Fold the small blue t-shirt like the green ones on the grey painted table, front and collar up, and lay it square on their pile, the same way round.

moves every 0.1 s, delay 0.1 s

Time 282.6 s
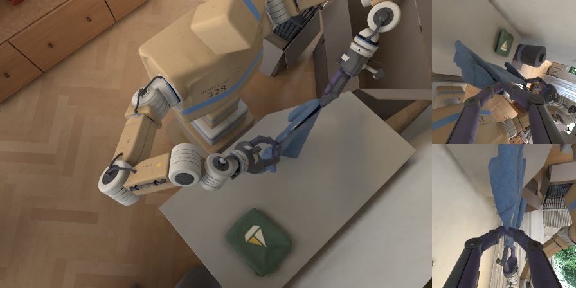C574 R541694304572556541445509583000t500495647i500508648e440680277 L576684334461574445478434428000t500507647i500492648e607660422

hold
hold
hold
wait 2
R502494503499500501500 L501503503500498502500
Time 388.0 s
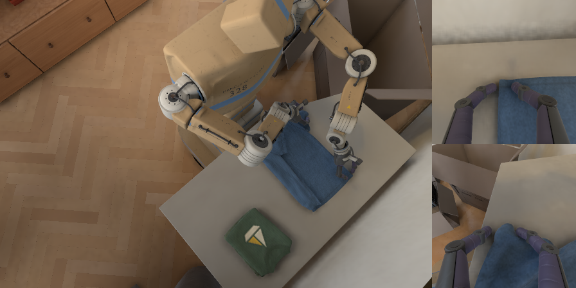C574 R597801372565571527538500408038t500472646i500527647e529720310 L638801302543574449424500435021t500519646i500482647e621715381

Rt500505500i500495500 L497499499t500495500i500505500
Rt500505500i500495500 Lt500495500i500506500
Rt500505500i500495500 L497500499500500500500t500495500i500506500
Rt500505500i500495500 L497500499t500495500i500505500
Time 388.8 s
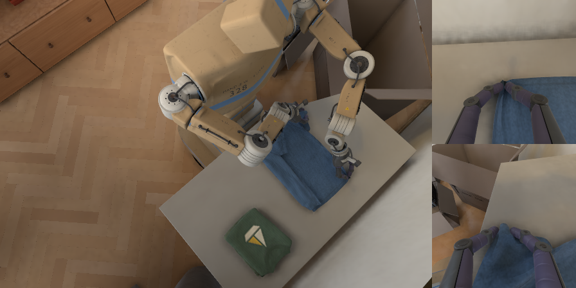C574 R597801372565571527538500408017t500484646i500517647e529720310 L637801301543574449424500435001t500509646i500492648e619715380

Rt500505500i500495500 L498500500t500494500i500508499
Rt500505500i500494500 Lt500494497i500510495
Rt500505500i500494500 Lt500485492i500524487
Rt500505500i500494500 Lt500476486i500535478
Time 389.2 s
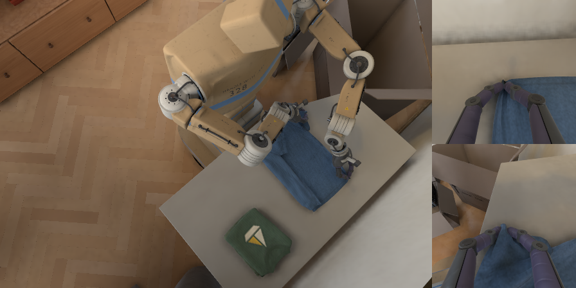C574 R597801372565571527539500408004t500490646i500511647e529720310 L636801301544574449424500435000t500508647i500492648e619715380

Rt500505500i500494499 Lt500474486i500538476
Rt500506500i500493499
Rt500507499i500492499
Rt500507497i500490496
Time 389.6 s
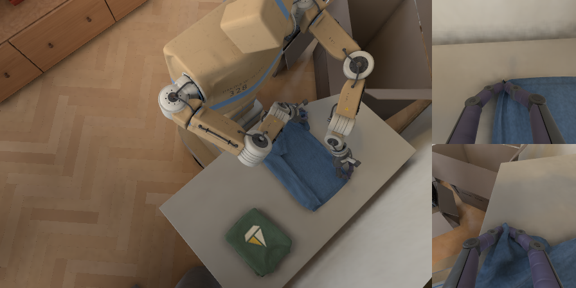C574 R597801372565571527538500408001t500493647i500510648e529720310 L636801301544574449424500435000t500508647i500492648e619715380

Rt500515492i500478489
Rt500518491i500473486
Rt500515493i500478490
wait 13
Ri500478489
Rt500516493i500477489
R499496500t500516492i500476488 L499499500
R498490499 L499496500
R496483497t500517492i500475488 L498492499
R493478495499500501500i500475487 L497488498t500478488i500534480
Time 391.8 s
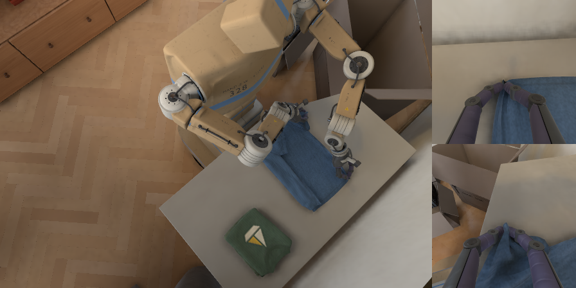C574 R597799371565570527539500408000t500493647i500510648e529719309 L636800301543574449424500435000t500508647i500492648e619715380

R491476493t500518491i500474487 L495487497t500484492i500526487
R489475491 L494487496t500487494i500522490
R488476490i500473486 L494488496500501500500
R487478489500500501500t500520490i500471485 L494489495500502500500
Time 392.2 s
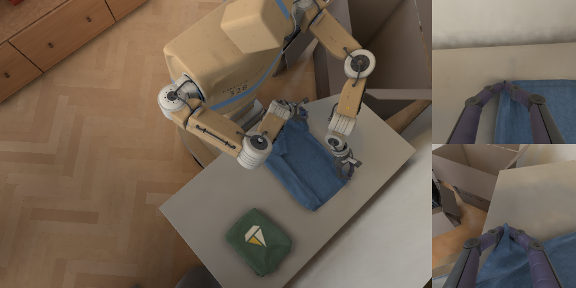C574 R593789368565571527538500408000t500493647i500510648e526709304 L635796299543574449424500435000t500508647i500492648e618712379

R486480488499500502500t500520489i500470484 L494491496499502500500
R485482486499499502500 L494492496499502499500
R483485485499499502500t500522488i500468482 L493493495499502499500
R482487484499499503500 L492494494499503499500
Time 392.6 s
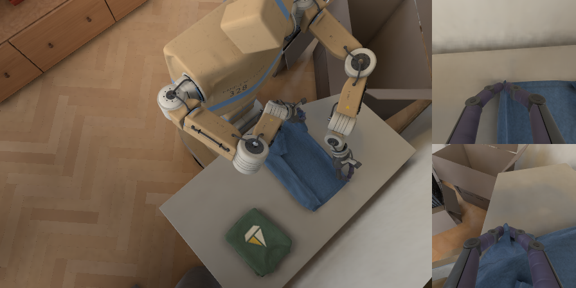C574 R587781362563573527539500408000t500493647i500510648e522702299 L632793297542574447422500438000t500508647i500492649e618710378

R481490483498499504500i500467481 L492494494499504499500
R481494483498498504500t500524486i500465479 L491495494499504499500
R480496482498498505500 L491496494499504499500
R480497482497497506500i500464478 L491497493498505499500
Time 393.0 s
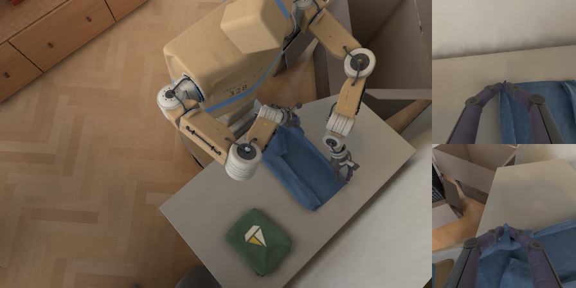C574 R579778355559577526541500409000t500493647i500510648e515696293 L629791294540573444419500442000t500508647i500492649e617709378

R483497484498498505500t500525486 L493498494498504499500
R487498488498498504500t500525485i500463477 L494498496499503499500
R491499493 L496498498499502500500
Rt500526485 L498498500
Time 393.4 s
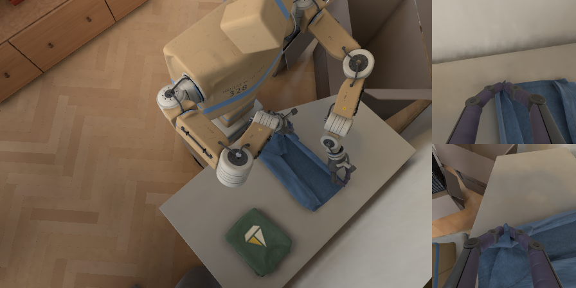C574 R573778349553581526544500410000t500493647i500510648e511693290 L626790292538571441416500446000t500508647i500492649e616710377

hold
hold
hold
hold
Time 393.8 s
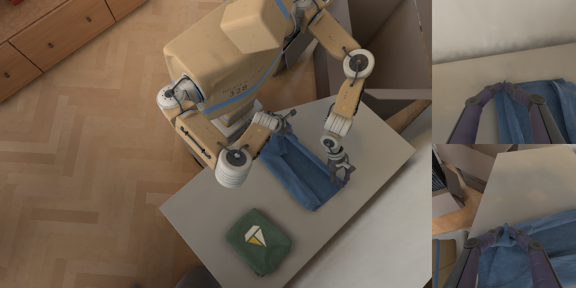C574 R572778349553581526544500410000t500493647i500510648e511693290 L626790292537571440415499447000t500508647i500492649e616710378

hold
R500499501
hold
R500499501
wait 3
R496500498499500501500 L498499500500501500500
R492502494498499503500 L496499498500502499500
R488504490497498505500 L493500496500503499500
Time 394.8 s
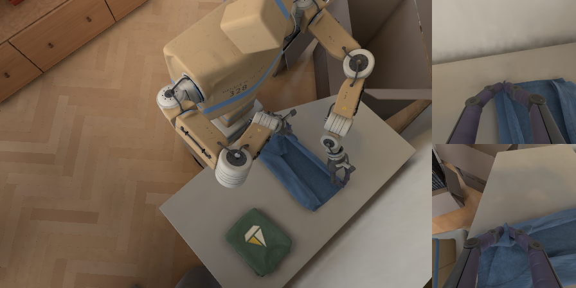C574 R571778348551582525544500410000t500493647i500510648e510693290 L626791291537571440415500448000t500508647i500492649e616710377

R486507487497497506500e494494497 L492500494499504499500
R484509486496496507500e495496497 L491501494499505499500
R484510486496497507500e496497498 L492502494499505499500
R485511487496497507500e496502496 L492503495499505500500
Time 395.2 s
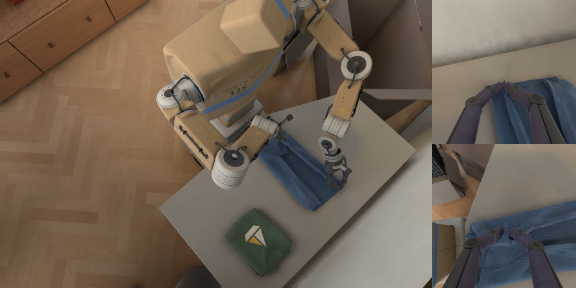C574 R565782342542588523548500412000t500493647i500510648e508691289 L622792288534570437412501453000t500508647i500492649e615711376

R486512488497497506500e496503496 L492504495499504500500
R486513489497498505500e497505496 L492504495499504499500
R487514489497498504500 L493506495499504499500
R490512492497498504500 L495505497499503500500
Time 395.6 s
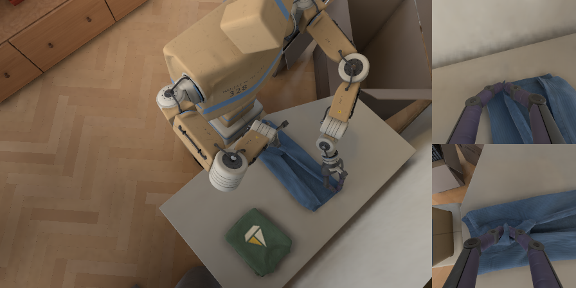C574 R559788338535591521551500414000t500493647i500510648e507692288 L619794286531569435409501458000t500508647i500492649e614712376

R492509494498499503500 L496504498499502500500
R496504498
R498501500
hold
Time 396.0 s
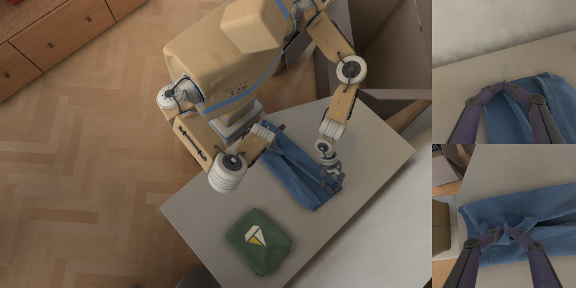C574 R557791335532593520552500415000t500493647i500510648e507694287 L618796285529568433408500460000t500508647i500492648e613714375

hold
L499499501
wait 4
R501495503
R503492505501500499500
R506489509501500497500
